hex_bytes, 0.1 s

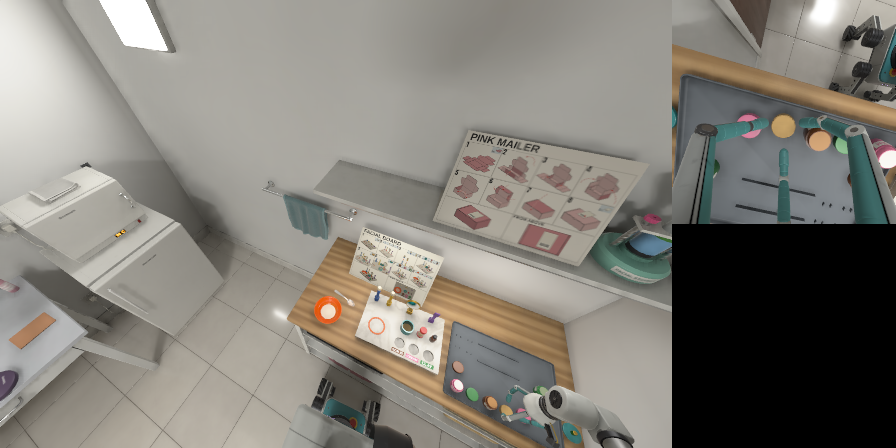R 660 1114 41, 0 100 0, -75 0 66, 53, tips 0 -34 199, 28 16 200, -29 16 200. Base. Camera 1164, -1 74 67, 100 1 0

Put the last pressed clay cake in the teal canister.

800800800800800800B15800800800800800800800800800800800800
